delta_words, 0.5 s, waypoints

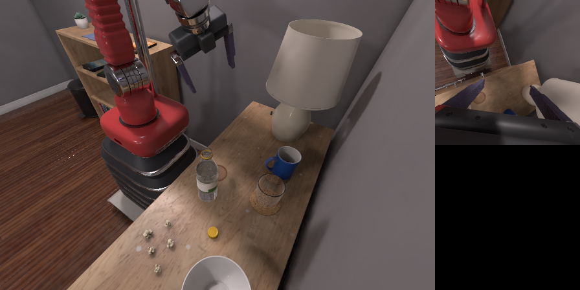R -10 264 551, 20 90 39, 82 -37 43, 128. Camera 577, 2 71 70, 100 -2 0

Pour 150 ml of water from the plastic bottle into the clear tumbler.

R left 40 down 40 near 20 tipaway 15 cw 14 tipright 3
